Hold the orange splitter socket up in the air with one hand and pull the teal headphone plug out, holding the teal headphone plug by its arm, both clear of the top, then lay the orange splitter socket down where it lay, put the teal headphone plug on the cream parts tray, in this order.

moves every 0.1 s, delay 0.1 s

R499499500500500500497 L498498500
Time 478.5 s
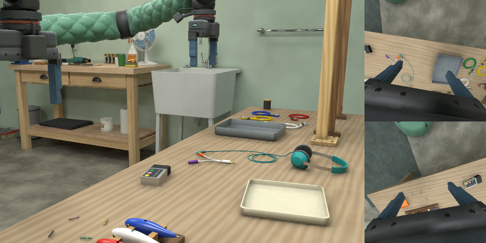C512 R432529406500600500553500585110e346488314 L517516530500600500553500585110e439479629

R502500503500501500500 L498499499500499500500
R508502509500502500494 L497501498499498500493
R516505517500503500500 L496504498497496500500
R524507524500504500493 L495506498496494500493
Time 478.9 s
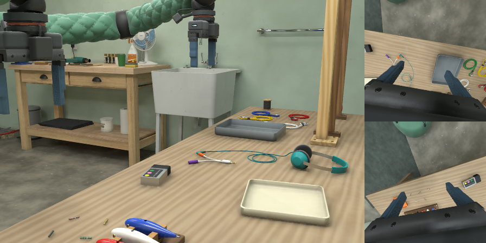C512 R434530408500600500555500584101e349488315 L516517529500600499552501586103e439480629

R531509530500505499500 L494509497495491500500
R534510533500506499492 L492510496494490500491
R536510535500507499500 L491512494493489500500
R536510535500507499493 L490513494492487500491
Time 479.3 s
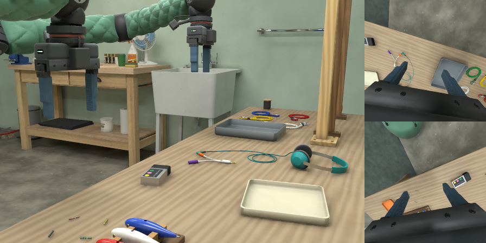C512 R449534422499600500562500579086e364490325 L514522528500600491540508591087e437482632

R536511536500507499500 L490515494491486500500
R536511535500507500492 L491514494491487500492
R537511535500506499500 L491514494491487500500
R536510535500506499493 L491514494492487500491
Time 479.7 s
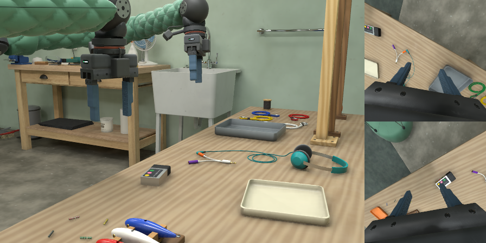C512 R465540437499600500570501572071e380492341 L511529525503598479521520596070e432487636

R536510536500507499500 L490515493492486500500
R536510535500507499493 L490515494491486500491
R537511535500507499500 L491514494491486500500
R536510534500506499492 L491513495492487500492
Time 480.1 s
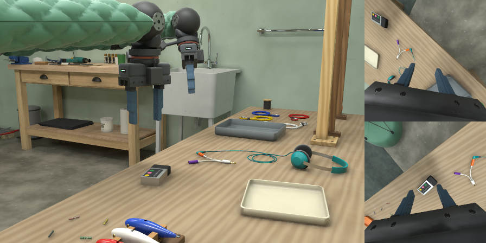C512 R481545453499600500576501565057e393494358 L507537523508594468501532595052e427491641

R536510534500506499500 L491514494492487500500
R536510535501507499493 L491515494491487500491
R536511536501507498500 L492514495491486500500
R536512534500506498495 L491514495491486500493
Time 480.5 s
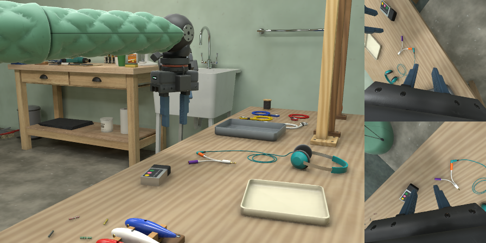C512 R498550468499600500582501557042e404496378 L504544520515590459482543588035e422494645

R532515530500506499500 L492512495492488500500
R528521527500505499500 L492512495493489500496
R522527520500504499500 L494510496494490500500
R514530513500503499500 L494507496495492500500
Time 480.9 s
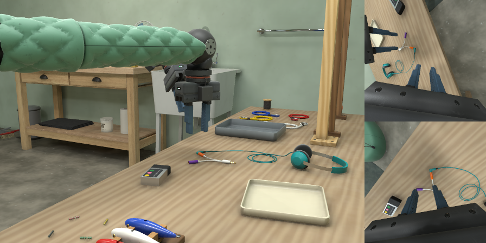C512 R511559481499600500587501550037e411499400 L501550519523585453467553578024e417496648

R507527506 L495505497496494500500
R502521502500501499497 L496503498497496500500
R499511500500500499497 L497501499499498500500
R499504500 L498499500500499500497
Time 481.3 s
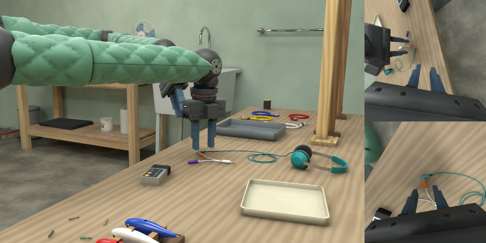C512 R514570483500600500588500548037e412505408 L500553518527583450460556573024e415497649

L499498500500500500497
hold
hold
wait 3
R497497499 L498497499
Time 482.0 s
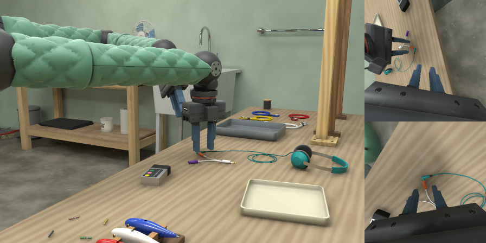C512 R514571483500600500588500548034e412506408 L500553518527583451460556572021e414497649

R497496499 L498496498
hold
R498498499
hold
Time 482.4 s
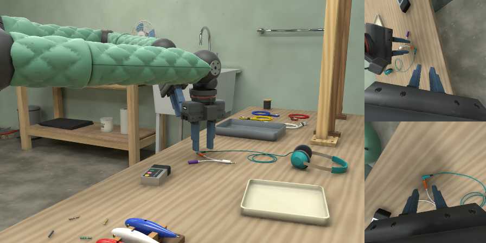C512 R514570483500600500588500548034e412506407 L500552517527583451460556572021e415497649

L498498500
R498498500500500500494
R499500500
R499502501
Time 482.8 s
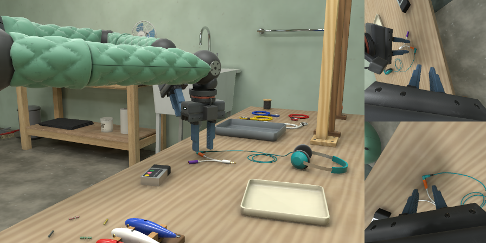C512 R514570483500600500588500548030e412506407 L500552517527583451460556572021e414497649

R499503501
R499502500
R499502500
R499503500
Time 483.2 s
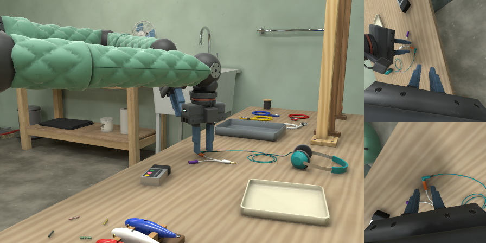C512 R514572483500600500588500548028e412507408 L500552518527583451460556572021e415497649

R499503500
R499503500
R498503500
R498503499
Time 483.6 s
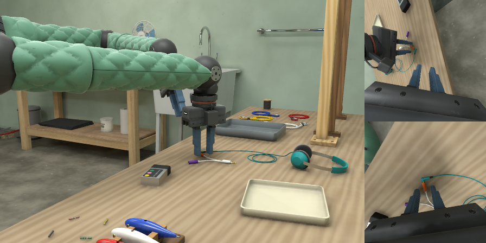C512 R514574484500600500588500548028e412508409 L500552517527583451460556572021e415497649

R499502499
R499502500
R498502500
R498501500
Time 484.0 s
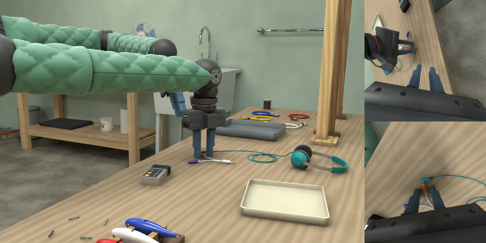C512 R514576484500600500588500548028e412509409 L500552517527583451460556572021e414497649

R498498500
hold
hold
hold
hold
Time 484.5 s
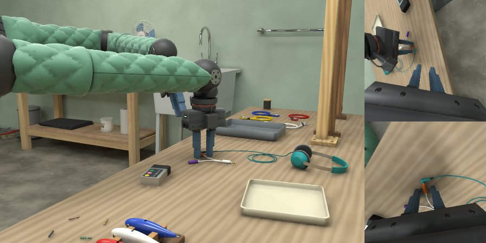C512 R514576484500600500588500548028e412509409 L500552518527583451460556572021e415497649

hold
hold
R499498499500500500472
hold
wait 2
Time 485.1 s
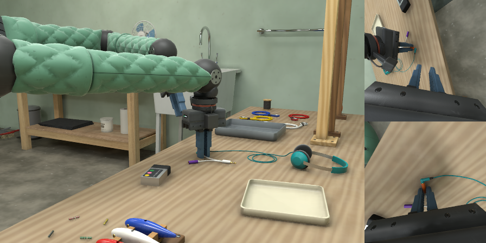C512 R514576483500600500588500548008e412509409 L500552517527583451460556572021e415497649

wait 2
R498490500504500501500 L502498493
R498482499509500504500 L507498486
R501477495515500508500 L512498475501501499500
R503476492520500511500 L516498467
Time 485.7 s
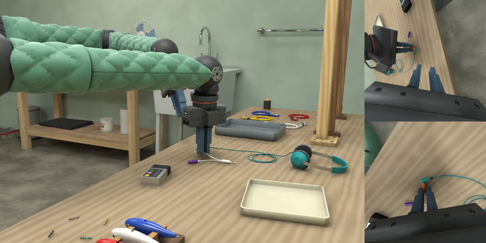C512 R514572483497600506588499548008e411509407 L501552515527583450460556572021e418496647

R504477489522500512500 L520499461
R503480489522500512500 L522499459500500499500
R502484492517500509500 L521498461500501498500
R501489495510500505500 L517497467e531489470
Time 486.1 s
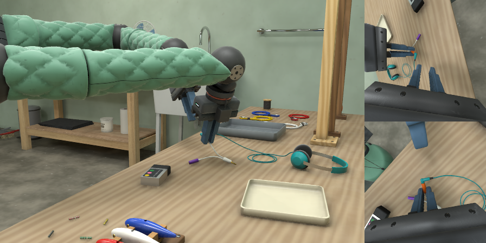C512 R517563479480591536588500548008e411512407 L510552499527583451461556573021e434491635

R499492498505500502500 L511497476
R498496499502500501500 L508496483500500499500
L503498492
hold
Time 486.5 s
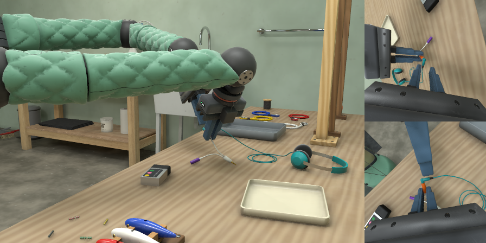C512 R517561478476586545588499548008e411513408 L516552488528583451463556574021e443488626

L499499500
hold
L498498499
R497498499
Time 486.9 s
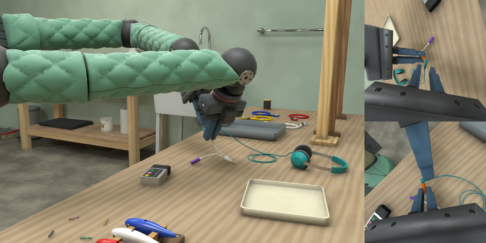C512 R517561478476586545588500548008e411513409 L517552487528583451463556574021e444487625

hold
R498498499
hold
hold
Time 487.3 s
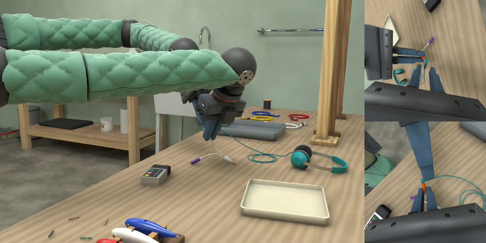C512 R517561478476586545588500548008e411513408 L517552487528583451463556574021e444487625

R498498500
hold
L500501498
L502507496501500500500
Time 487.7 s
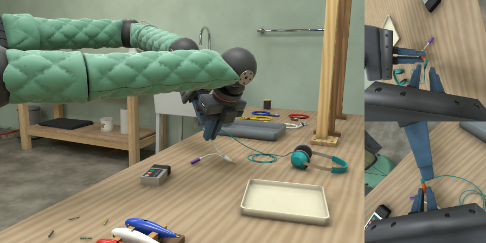C512 R517561478476586545588500548008e411513408 L517552487528583451463556574021e444487625

L502511494
L502510492
L501507494500500501500
hold
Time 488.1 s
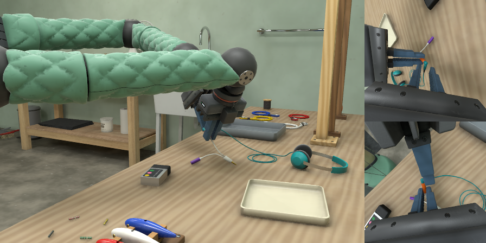C512 R517561478476586545588500548008e411513409 L518557485528583452463556574021e446488622

L499499500
hold
L499498500500500499479
hold
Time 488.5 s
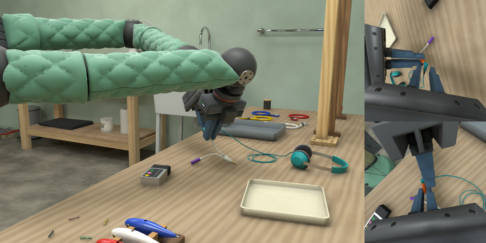C512 R517561478476586545588500548008e411513408 L519558484527583452462555574021e447488622

L498498499
hold
hold
hold
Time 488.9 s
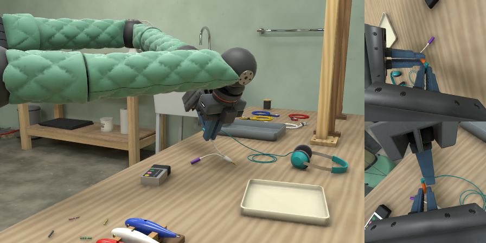C512 R517561478476586545588500548008e411513408 L519558484528583452462556574006e447488622

L497497502
L496496503
L495494505
L494492507
L493491510500501501500
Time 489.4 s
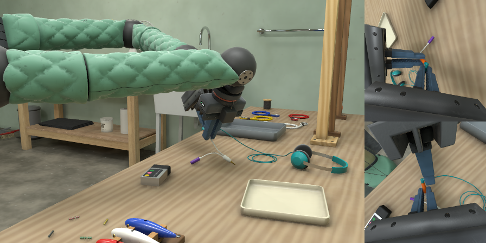C512 R517560479475586545587500549008e411513409 L518557485528583452462556574006e446488622

L492490511
L492490511
L494491508
L497494504
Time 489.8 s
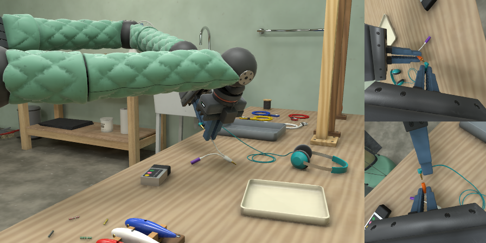C512 R517561478476586545588500548008e411513408 L516554489527583452462555574006e442489626

L498497501
hold
hold
hold
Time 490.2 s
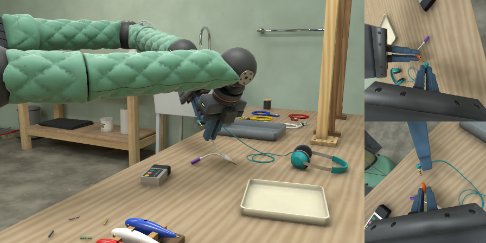C512 R517561478476586545588500548008e411513409 L515553490527583452462555574006e441489627

hold
R497500501497500498500 L495497507
R496504503494500496500 L490495515
R495507505490500494500 L483493527
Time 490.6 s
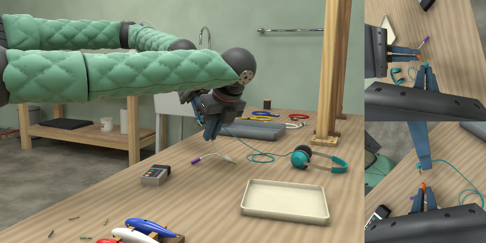C512 R517561478477587543588500548008e411513408 L515553491527583452462555574006e440489629

R495509507486500492500 L479492535
R494512508482500490500 L477491540
R494514508481500490500 L478492536
R495517506482500490500 L483494527
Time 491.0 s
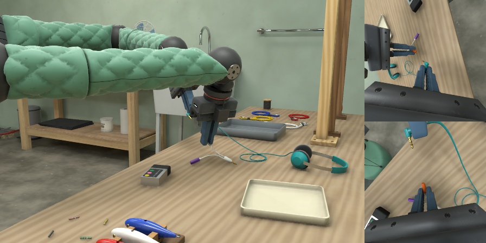C512 R516566481487596525588500548008e411511406 L507550506527583451463556574006e427493640

R496516505485500492500 L489496517
R497515502489500494500 L494497508
R498511501493500496516 L497498502
R498505500
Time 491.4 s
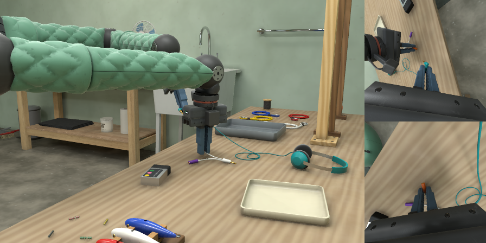C512 R514574483499600502588500548008e412508408 L502549514527583451462556574006e419495646

hold
hold
L499498500
R499498500
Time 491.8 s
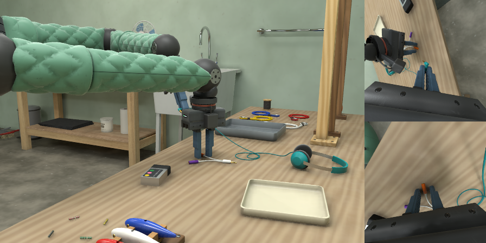C512 R514576484500600500588500548024e412508409 L502549514527583452462555574006e418495647

hold
hold
hold
R498498499
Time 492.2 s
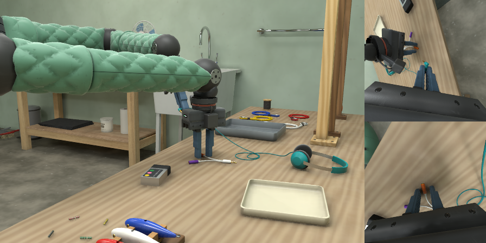C512 R514576484500600500588500548024e412508409 L502549514527583452462555574006e419495647

hold
hold
hold
hold
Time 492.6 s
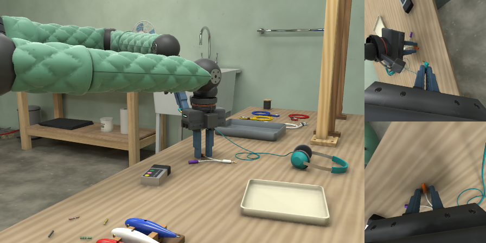C512 R514575483500600500588500548024e412508409 L502549514527583452462555574006e419495647

hold
hold
hold
hold
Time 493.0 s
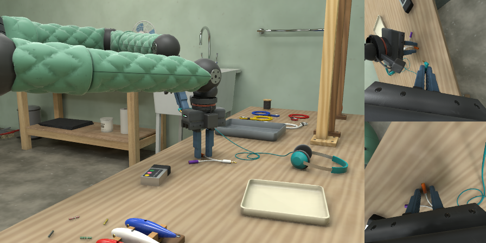C512 R514575484500600500588500548024e412508409 L502549514527583452462555574006e419495647

hold
hold
hold
hold
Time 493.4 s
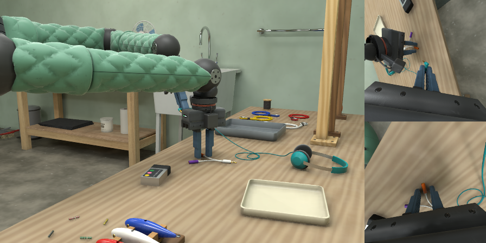C512 R514575484500600500588500548024e412508409 L502549514527583452462555574006e419495647

hold
hold
hold
R499490499
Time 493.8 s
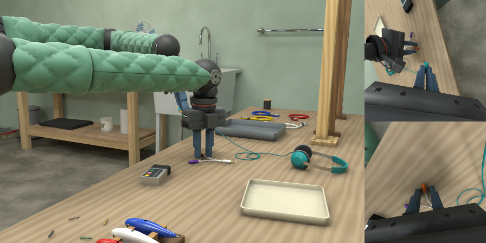C512 R514575484500600500588500548024e412508409 L502549514527583452462555574006e419495647

R498481497500500500503
R493471491
R486465485500500500507
R476467476 L498498499
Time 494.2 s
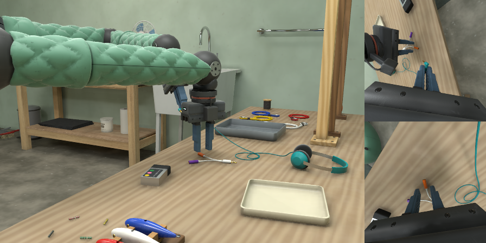C512 R513569482500600500588500548027e411504406 L502549514527583451462555574006e419495647

R468474470500500500504
R463479467
R461479466500500501505 L499498499
R462480467e483500459 L502498493500498500500
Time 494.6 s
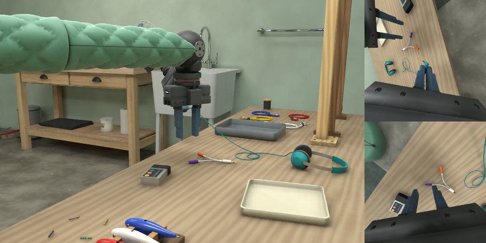C512 R501557470501600500588499548035e406498385 L502549514527583452462555574006e418495647

R461481466500500501505e482499460 L506497484500496500500
R462481466 L511497472500493499500
R462481466500500501505 L515497462500491499500
R461480466 L519495455500489499500
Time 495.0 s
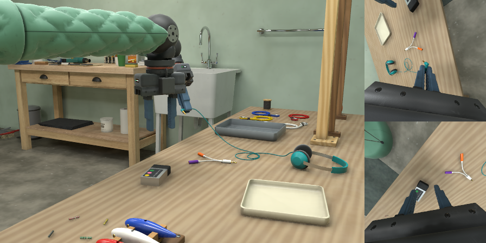C512 R485549456501600500588500548045e397495365 L505549508530583453458556572006e425493642

R462481467500500501503 L520495453500488500500e545485458
R465481470 L519495452499488500500e545483453
R469484474 L519493453499488499500
R475487480 L519495453500488499500
